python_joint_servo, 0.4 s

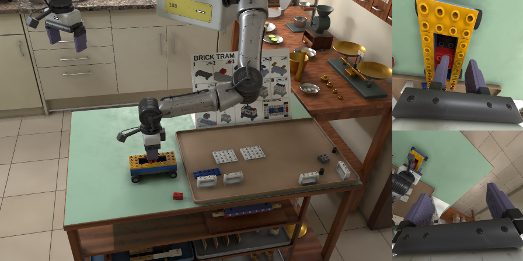R joints 99 28 -88 82 97 -97 54, 593 -140 437, 0 0 -100, 0 -100 0, 94. L joints 55 24 -77 79 59 -82 3, 546 120 71, 0 0 -100, -77 -64 0, 31. Torso joints 470. Base. Camera 1385 711 958, -71 -36 -61, -47 88 4
right.servo_j([1.732, 0.491, -1.536, 1.430, 1.696, -1.701, 0.950])
right.gripper.move(0.094)
left.servo_j([0.953, 0.422, -1.343, 1.374, 1.029, -1.423, 0.053])
left.gripper.move(0.031)
torso.move(0.470)
base.move(0.000, 0.000, 0.000)

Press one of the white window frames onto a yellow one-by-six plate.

right.servo_j([1.732, 0.491, -1.536, 1.431, 1.697, -1.700, 0.951])
left.servo_j([0.980, 0.537, -1.339, 1.472, 1.078, -1.438, 0.034])
